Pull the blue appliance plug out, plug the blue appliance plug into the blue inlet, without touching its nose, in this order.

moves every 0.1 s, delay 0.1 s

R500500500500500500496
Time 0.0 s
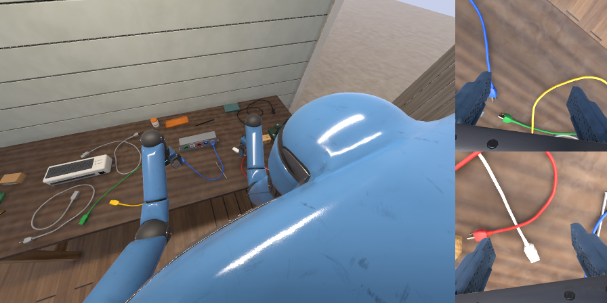C556 R528685376500600500424500435094e530651300 L429669337500600500424500435094e441635262

R497500501501501500500
R492500503502502501485
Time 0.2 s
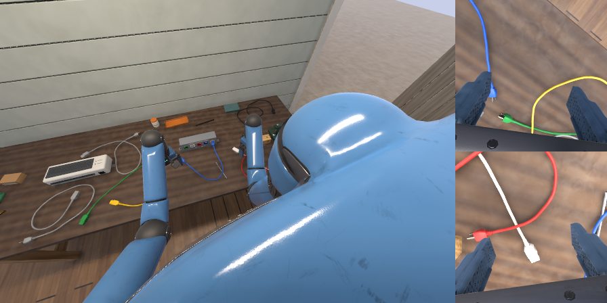C556 R527685376500600500424500435094e530651300 L429669337500600500424500435094e441635262

R482501508503504502500
R472503514506506503475
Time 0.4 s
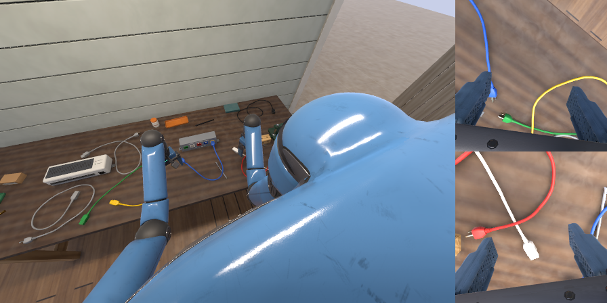C556 R525685377499600502422500437081e530651300 L429669337500600500424500435094e441635262

R463504519508508504500
R456505522509510505483
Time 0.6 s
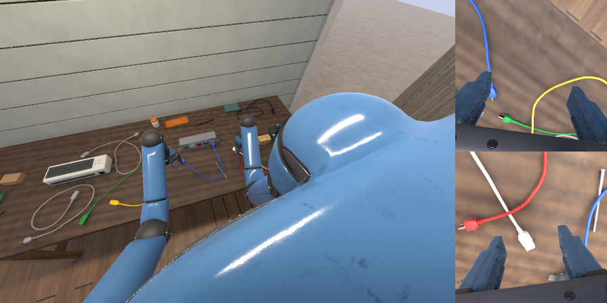C556 R518686381497600507419502441064e529651301 L429669337500600500424500435094e441635262

R452506524511511506500
R451506525511512506496
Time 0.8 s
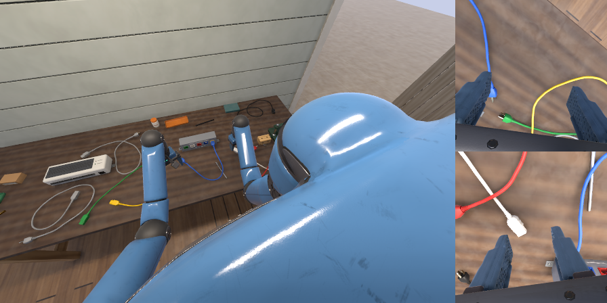C556 R508687386494599514415502448048e527651302 L429669337500600500424500435094e441635262

R452508526511512506500
R454509527511511506500
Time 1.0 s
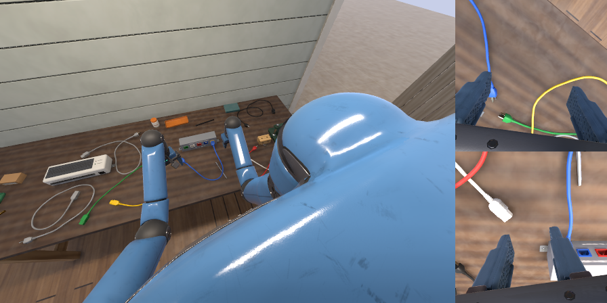C556 R497689392492597523410503456046e524650303 L429669337500600500424500435094e441635262

R459510525510510506500
R465511522509509505500
